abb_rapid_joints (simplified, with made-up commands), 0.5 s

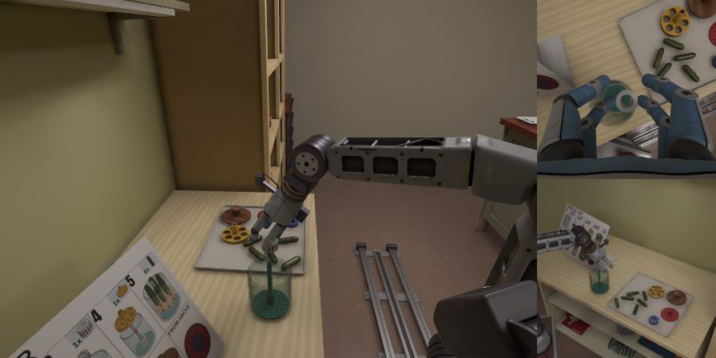R joints -17 -12 110 0 54 89, 744 129 186, 45 13 -88, 30 -95 1, 43, tips 18 -30 146, 18 29 147, -18 23 150, -18 -23 150. Torso joints 175. Base. Camera 271 539 626, 68 -60 -42, -67 -74 -3
MoveAbsJ [-17.0,-12.2,109.9,-0.4,54.3,89.4], v10, fine, tool0;
g_MoveTo 43.4;
Set_thumb [18.4,-30.0,146.3];
Set_index [18.4,29.4,146.6];
Set_middle [-18.4,23.5,149.6];
Set_ring [-18.4,-23.5,149.5];
Set_torso [175.3];
Set_base [0.0,0.0,0.0];

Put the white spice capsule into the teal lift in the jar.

MoveAbsJ [-21.8,-13.6,111.8,-0.7,54.1,90.5], v80, fine, tool0;
Set_thumb [18.4,-29.7,146.3];
Set_index [18.4,29.5,146.6];
Set_middle [-18.4,16.9,148.2];
Set_ring [-18.4,-17.0,148.2];
